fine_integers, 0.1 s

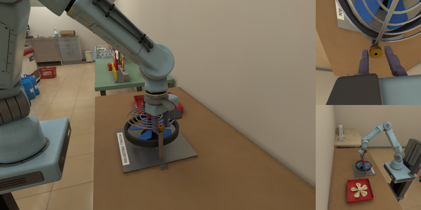R 494 -174 141, 0 0 -100, 90 44 0, 35. Base. Camera 356 -621 429, 28 87 -41, 95 -31 -2
49379,-17438,14066,-16585,-26651,-16,3509,0,0,0

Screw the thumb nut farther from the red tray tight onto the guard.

49738,-17467,14066,-14564,-27806,-13,1609,2,-12,1
